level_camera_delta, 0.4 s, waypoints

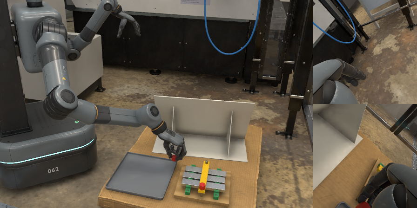R 81 794 1159, 0 100 0, 99 0 -17, 12, tips 16 33 123, 25 61 124, 6 62 124, -13 42 57. L -150 458 1847, 0 100 0, -89 0 -45, 96, tips 17 13 122, 29 -106 123, 6 -107 125, -18 -107 121. Base. Camera 1000, 0 43 90, 100 -1 0

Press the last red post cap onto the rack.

R573469461500500500488t505530487i499484494m500484493r500500500 L500500500 B500500500
